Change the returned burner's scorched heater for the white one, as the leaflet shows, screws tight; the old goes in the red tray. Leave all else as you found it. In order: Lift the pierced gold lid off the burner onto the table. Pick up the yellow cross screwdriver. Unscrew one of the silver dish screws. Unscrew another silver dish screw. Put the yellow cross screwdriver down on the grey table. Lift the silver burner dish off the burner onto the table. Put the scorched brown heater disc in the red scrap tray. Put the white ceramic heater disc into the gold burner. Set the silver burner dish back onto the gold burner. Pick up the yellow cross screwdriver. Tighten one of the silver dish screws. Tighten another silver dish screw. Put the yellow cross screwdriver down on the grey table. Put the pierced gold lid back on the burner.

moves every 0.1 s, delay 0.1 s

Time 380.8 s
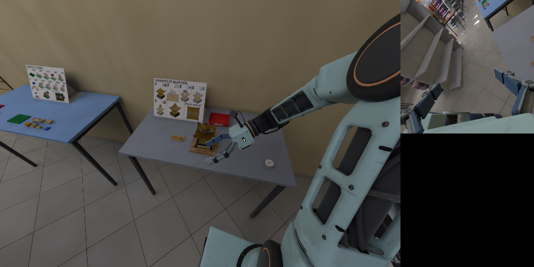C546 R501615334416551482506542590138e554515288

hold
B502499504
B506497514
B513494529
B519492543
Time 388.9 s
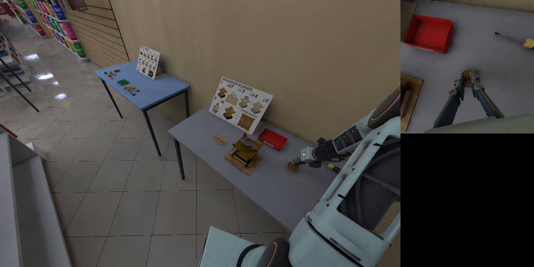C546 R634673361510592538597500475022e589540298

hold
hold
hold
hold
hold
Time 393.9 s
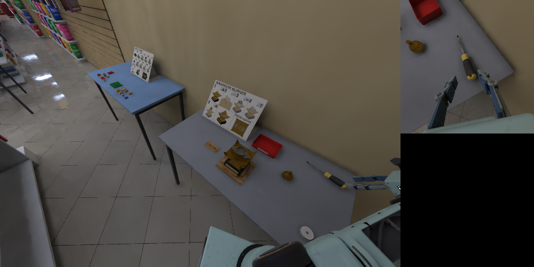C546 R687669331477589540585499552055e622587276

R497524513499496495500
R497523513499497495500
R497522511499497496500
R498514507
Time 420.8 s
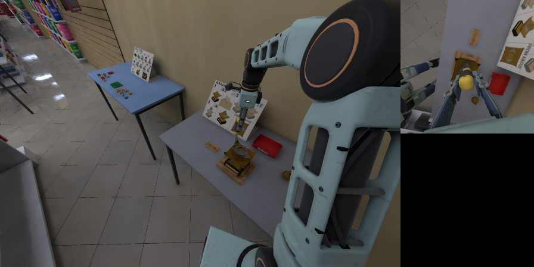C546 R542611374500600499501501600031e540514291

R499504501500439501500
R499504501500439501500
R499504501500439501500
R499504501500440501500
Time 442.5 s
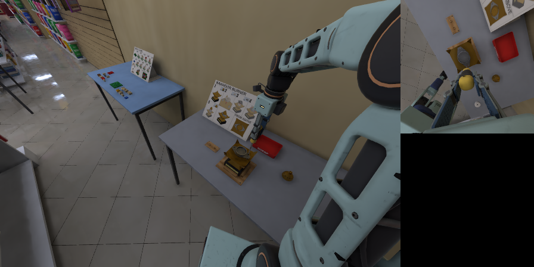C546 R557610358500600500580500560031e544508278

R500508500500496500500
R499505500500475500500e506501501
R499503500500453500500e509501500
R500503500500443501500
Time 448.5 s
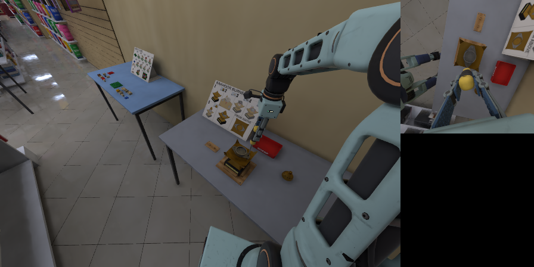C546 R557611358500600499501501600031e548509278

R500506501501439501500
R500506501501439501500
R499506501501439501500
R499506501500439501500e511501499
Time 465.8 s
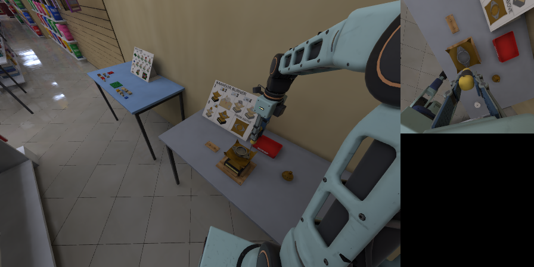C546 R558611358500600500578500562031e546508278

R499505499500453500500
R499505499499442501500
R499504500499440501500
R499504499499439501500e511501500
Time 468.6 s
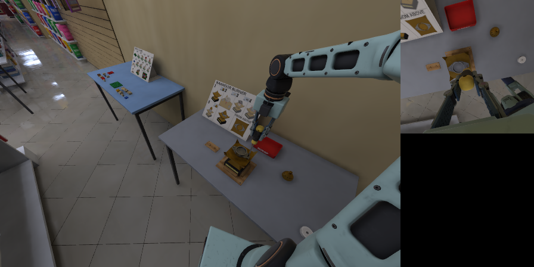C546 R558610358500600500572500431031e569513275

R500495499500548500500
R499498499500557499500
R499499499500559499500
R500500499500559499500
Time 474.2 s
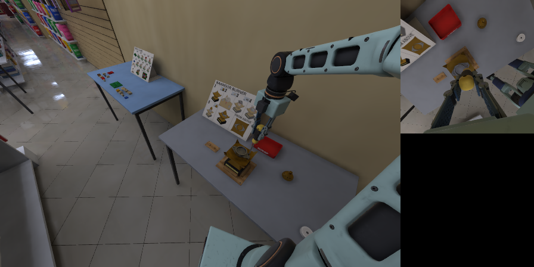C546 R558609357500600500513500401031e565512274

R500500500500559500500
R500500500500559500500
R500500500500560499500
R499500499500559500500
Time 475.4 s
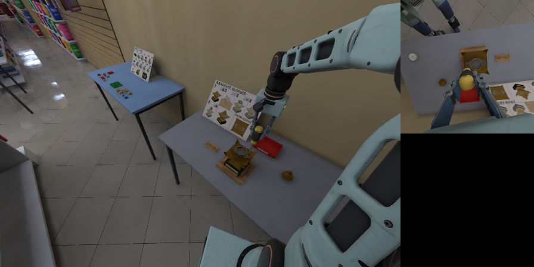C546 R557609358500600500434500575031e551509276

R501500500500559500500
R500500500500559500500
R500500500500559499500
R501500500500560499500
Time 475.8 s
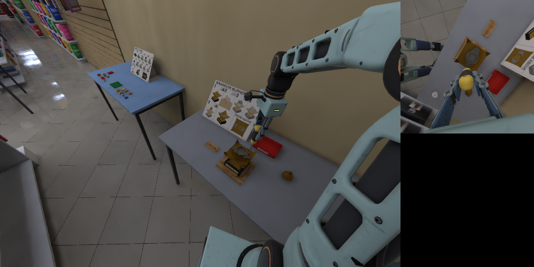C546 R558609358500600500516500599031e549509277

R501500499500559499500
R501501499500556499500
R500504500500535500500
R499507500500508500500
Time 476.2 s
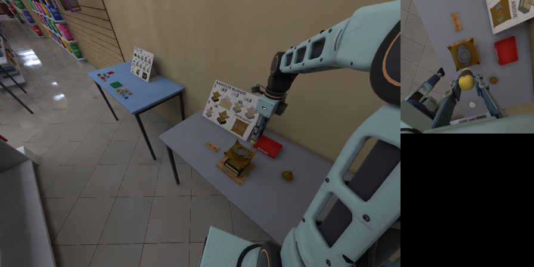C546 R558610358500600500579500562031e546508277

R500506500500477500500
R500506500500452500500
R500506500500441501500e510501500
R500506500500439501500e511501500
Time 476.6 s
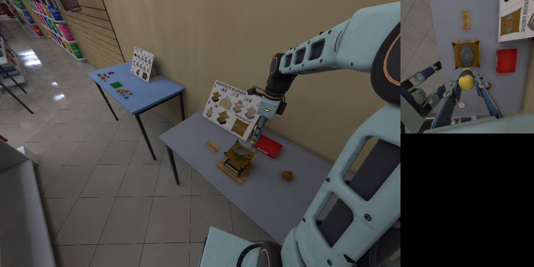C546 R558610358500600500534500594031e548509277

R500506500500439501500e509502500
R499506500500439501500
R499506500500438501500
R499506500499438501500
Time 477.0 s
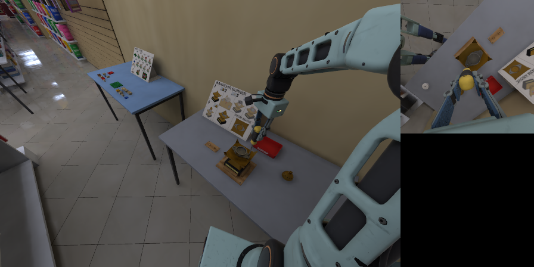C546 R558610358501600500448500585031e551509277

R499506500499439501500
R500506500499439501500
R500506499499438501500
R500506499499438501500e513503500
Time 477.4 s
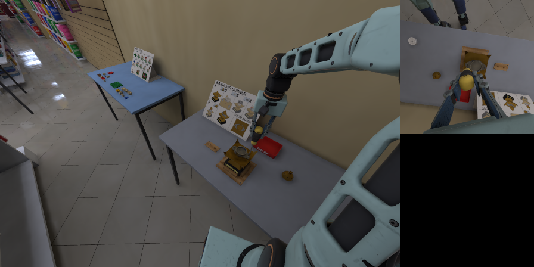C546 R558610358501600500401501513031e554509276

R500506499499438501500e514503500
R500506499499438501500e514503501
R500506499499439501500e514504501
R500506499499439500500
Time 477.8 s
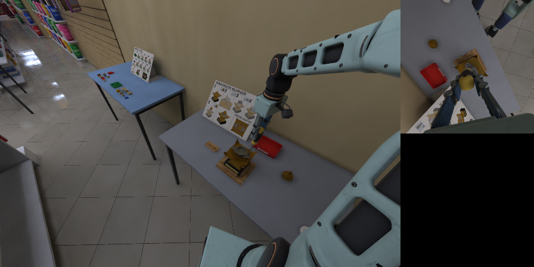C546 R558610358500600501437501423031e559510276

R501506499499438500500
R501506500499439501500
R502506500499438501500
R501505500499439500500
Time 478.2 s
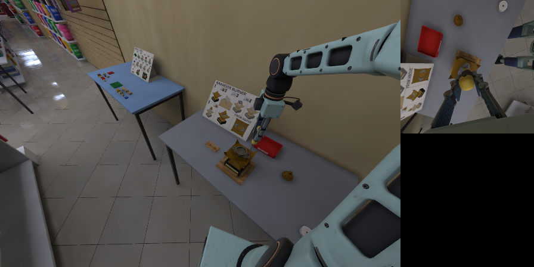C546 R558610358500600500521500402031e565512275

R501505500500439500500e522508501
R501505500500443500500e523509501
R502505500500463500500
R501505500500486500500
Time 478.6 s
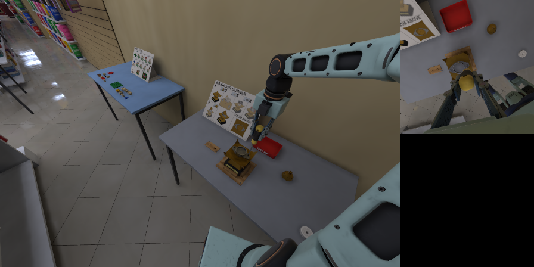C546 R558611358500600500575500434031e572515275

hold
hold
R501501500500502500500
R501496500500506500500
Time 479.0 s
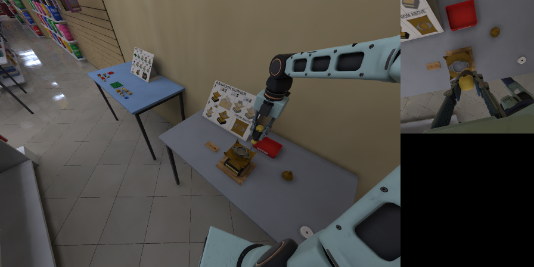C546 R558610358500600500575500434031e572515275

R500487500500514500500
R499480501500524499500
R498486501500538499500
R497495503500550500500
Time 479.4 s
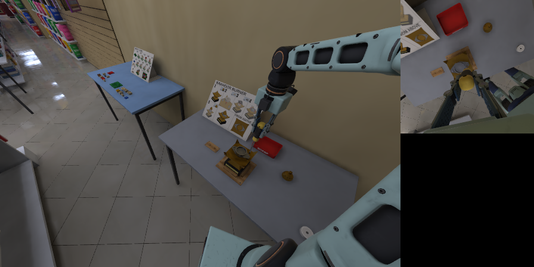C546 R558605358500600500546500411031e567512274

R496500503500555500500
R496500503500557500500
R496500503500557500500
R497500504500557500500
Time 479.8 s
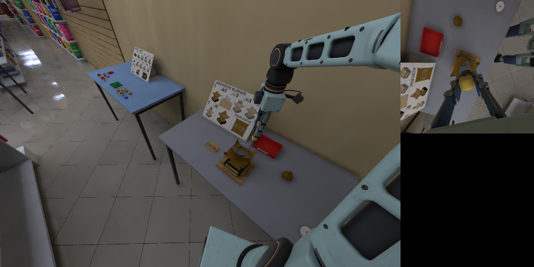C546 R556605359500600500465500406031e560510275

R497500504500557499500
R497500503500556499500
R496500503500557500500e494500503
R496500504500558500500e495501504
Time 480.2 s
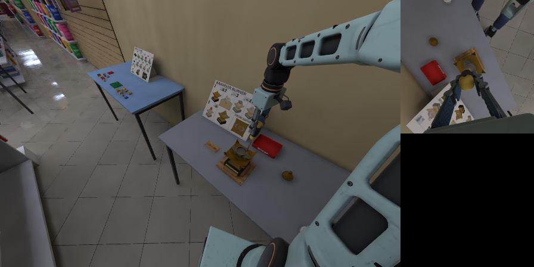C546 R554605361500600500403500476031e556510277

R497500504500557500500e493500504
R497499503500557500500e492499503
R497499503500558499500
R497500503500557499500
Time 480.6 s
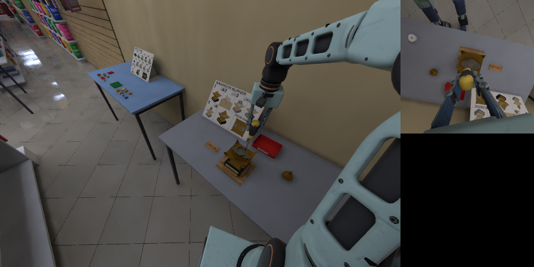C546 R553604362500600500413500549031e553510278

R497501504501557499500
R497500504501557500500
R497500503500558500500
R498500503500557500500
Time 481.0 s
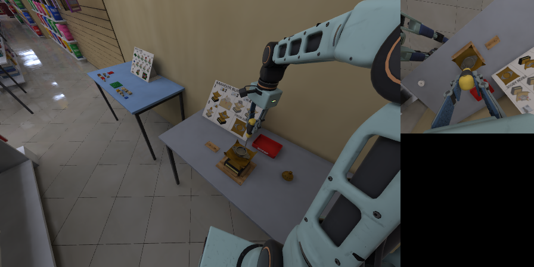C546 R552605364500600500479500598031e549510280

R497500503500557500500
R497499503500557499500
R497500502500556499500e496501502
R497500502501551499500
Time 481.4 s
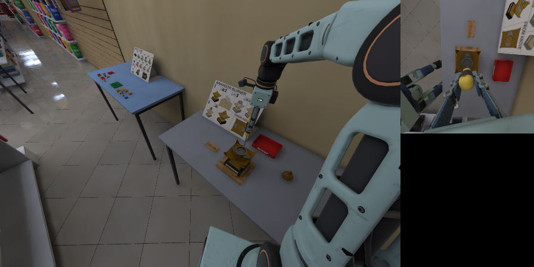C546 R550604365500600500559500580031e547510281

R499500501501532500500
R499500500500511500500
R500500500
hold
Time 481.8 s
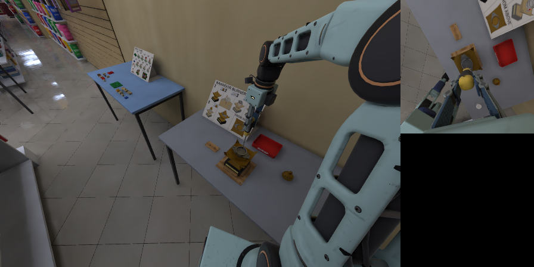C546 R550604365500600500580500560031e546510281

R500500500500500500500
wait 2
R511499491
R521501483
R520506483
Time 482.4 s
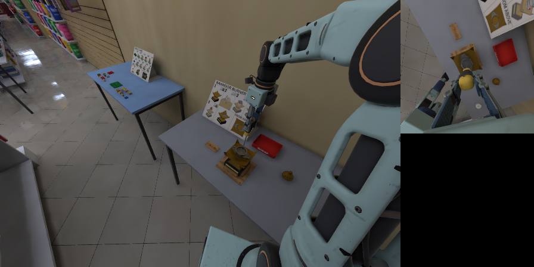C546 R554605362500600500580500560031e546509278

R513512489
R505509495
R502503499
hold
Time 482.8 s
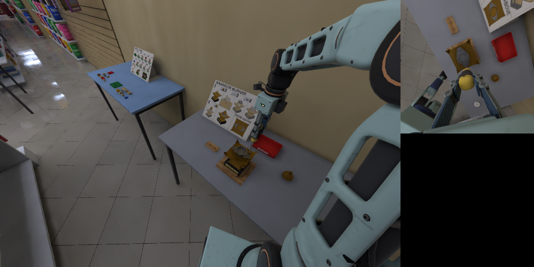C546 R558608359500600500580500560031e547509277

hold
R499500500
hold
hold
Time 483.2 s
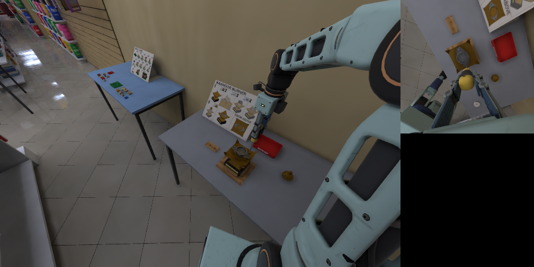C546 R558608359500600500580500560031e547509277

hold
R499502500
R499505500
R499508500
R499508500500496500500
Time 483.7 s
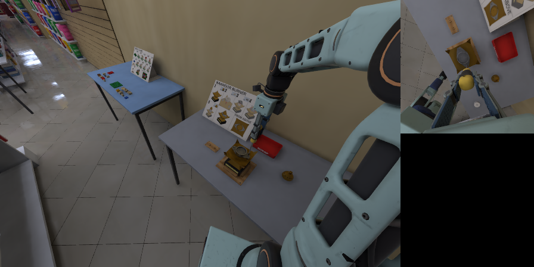C546 R558610359500600500580500560031e547509278

R499506500500475501500
R498506500500453501500
R498506500499442501500
R497506499500440501500
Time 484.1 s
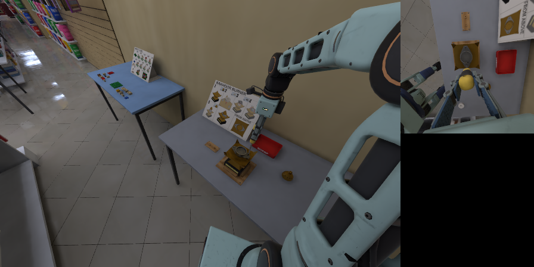C546 R557610359501600500534500594031e548509278

R498506498500439501500
R498506498500439501500
R499506498499440501500
R499506498499440501500e511501498
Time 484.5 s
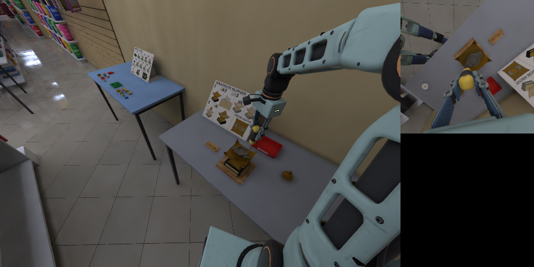C546 R556610358501600500448501585031e550509277

R500506497500439501500
R501506497500439502500
R501506498499439502500
R501506499499439501500
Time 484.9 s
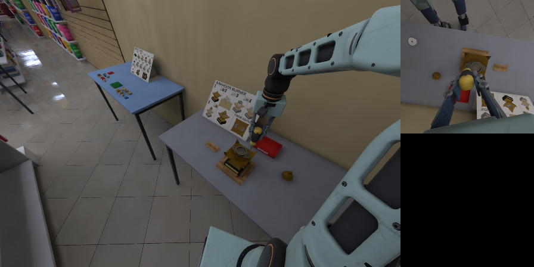C546 R557610357501600500401501512031e554509276

R501505499500439501500
R502505499500440502500
R502505500499440502500
R502505500499439501500e517504500
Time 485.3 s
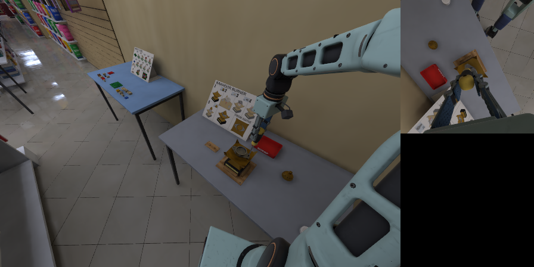C546 R558610357501600500428501431031e557510275

R502505500500438501500
R502505501500440502500
R502505502499440502500
R501505502499440501500
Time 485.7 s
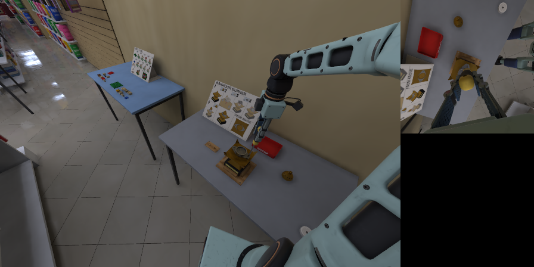C546 R559610357501600500511500401031e564512275

R500505502500440501500
R500505502500443501500e524511502
R501505502500463501500e519509502
R501505501e509504501
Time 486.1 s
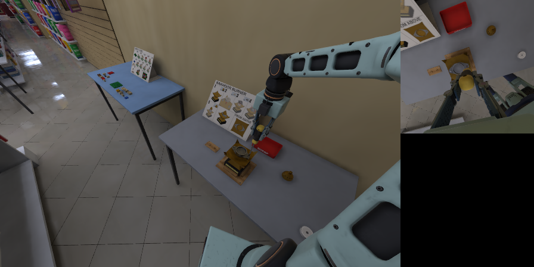C546 R559610358501600500575499434031e572515276

R500505500500498501500e503501501
Re501501500
R500505500
R500504500
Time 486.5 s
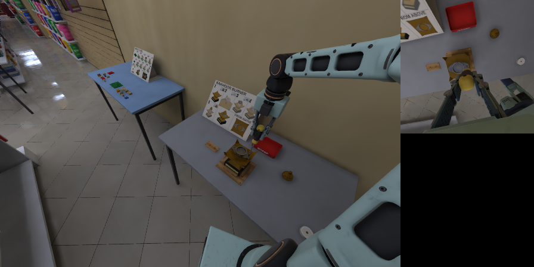C546 R559610358501600500576499436031e572515276

R500501500500503501500
R500496500500507501500
R500487499500515501500
R500481499500524500500
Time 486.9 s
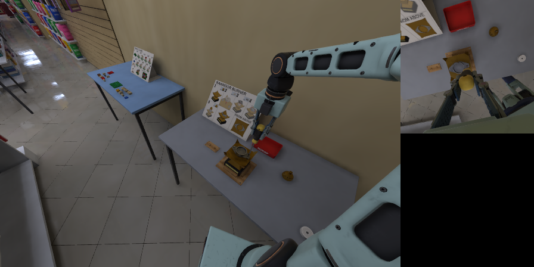C546 R559608358500600500568500427031e570514274

R498486499500538499500
R496495501499550499500
R495499501499556500500
R495500502500557500500
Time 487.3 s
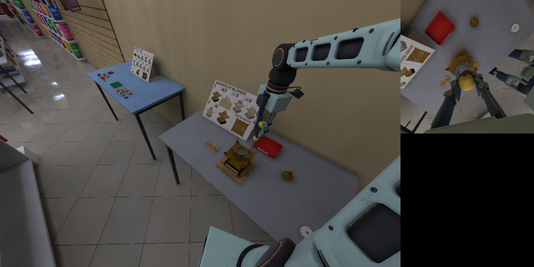C546 R557604358500600499496499400031e563511274

R495500502501557499500
R495500502500557499500
R494500502500557500500
R494500503500557500500
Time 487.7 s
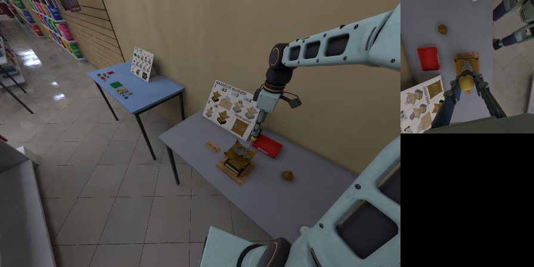C546 R555604359500600500429500430031e557509275

R494500504500557500500
R495500505500557499500e495500505
R495500505500557499500
R495500505500557500500
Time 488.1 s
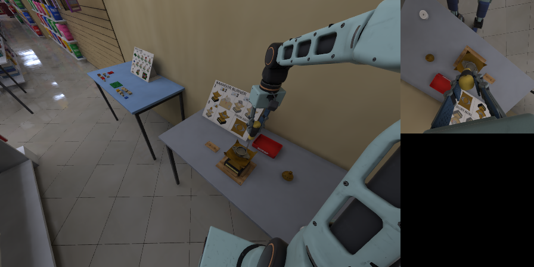C546 R553605361500600500400500507031e554510277

R495500505501558500500
R496500505501558500500
R497499506500558500500
R498499506500558500500
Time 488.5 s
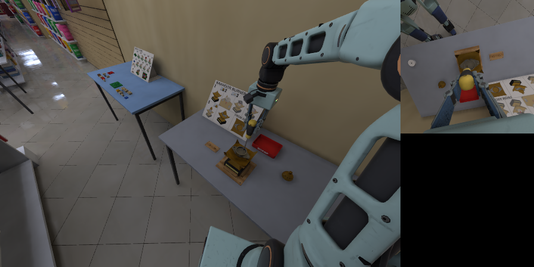C546 R551604363500600500450500587031e550510279

R498500506500557499500
R498500505500557499500
R498500505500557500500
R499500504501557500500e497501504
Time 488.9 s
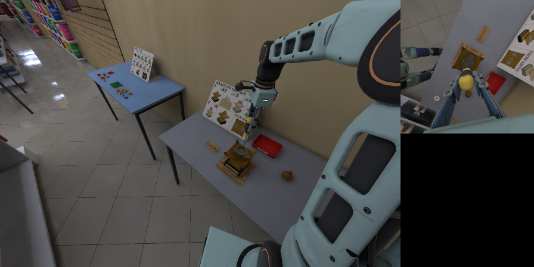C546 R550605366500600500532501595031e547510281

R500500504501556499500
R500500503500550499500
R499500502500532500500
hold
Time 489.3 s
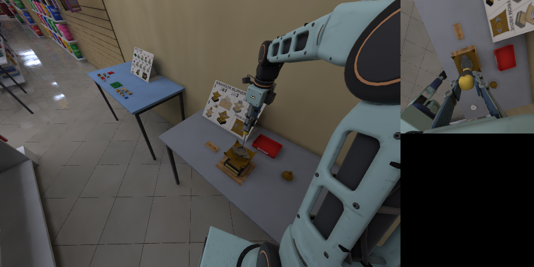C546 R550605367500600500579500561031e546511283

hold
R500499499500500500500
hold
R500500500
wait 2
R510500489
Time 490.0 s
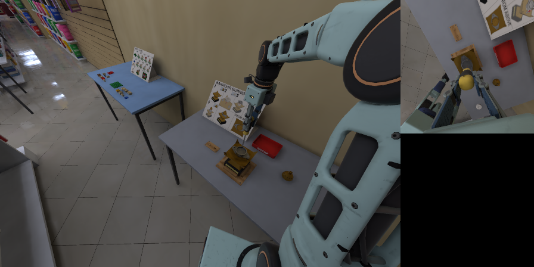C546 R550605367500600500580500560031e546511283

R519501479
R519506478
R513512485
R505510494
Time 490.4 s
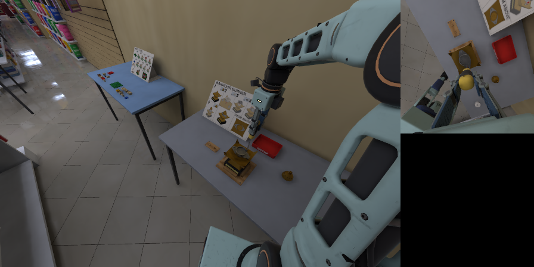C546 R557607359500600500580500560031e546508277

R501503498
hold
hold
hold
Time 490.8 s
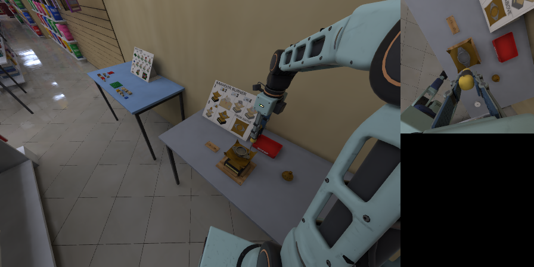C546 R557608358500600500580500560031e546508277

R501503500
R501506500
R501508500
R500508500500496500500
